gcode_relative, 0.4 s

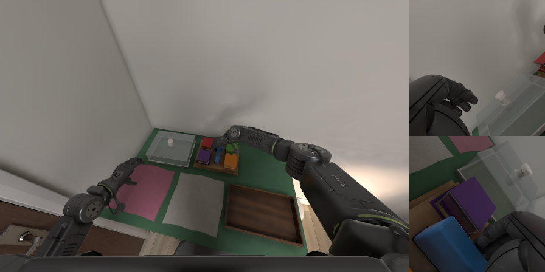R 590 -82 68, 15 -10 -98, 12 99 -8, 17, tips 13 23 104, 19 53 105, 3 53 105, -10 52 102, -23 50 92. L 391 276 190, 46 -14 -88, -84 26 -48, 77, tips 12 6 104, 17 -84 105, 3 -84 105, -11 -84 102, -23 -83 88. Base. Head 0 49. Camera 131 1 720, 66 0 -75, 0 -100 0

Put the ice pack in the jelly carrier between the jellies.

T1 G91 G1 X0.1 Y0.5 Z-9.3 A0.0 B0.0 C0.0 S2.2
T2 G91 G1 X0.0 Y0.0 Z0.0 A0.0 B0.0 C0.0 S77.7
